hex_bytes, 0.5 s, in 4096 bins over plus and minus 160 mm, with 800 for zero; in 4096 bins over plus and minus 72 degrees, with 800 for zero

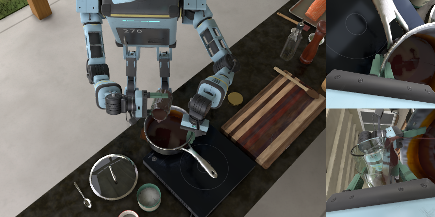R 5 1166 737, 100 6 5, -5 96 -28, 77. L 115 1310 643, -15 95 -27, -97 -8 25, 7. Camera 1421, 0 85 52, 100 0 0

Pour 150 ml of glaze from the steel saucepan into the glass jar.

7F082E8087D87FF76D630800800800800800800FF8
